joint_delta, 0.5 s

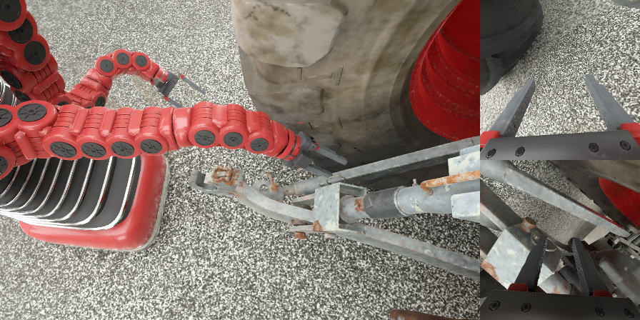R joints -57 23 25 4 -5 -13 80, 862 -6 609, 83 -8 -55, 50 52 69, 40. L joints 73 -6 2 28 59 -31 64, 414 314 359, 78 -23 -58, -54 -72 -43, 80. Torso joints 327. Camera 686 -285 1324, -8 36 -93, 99 10 -5

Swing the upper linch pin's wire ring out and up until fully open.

R484495514515524481486501
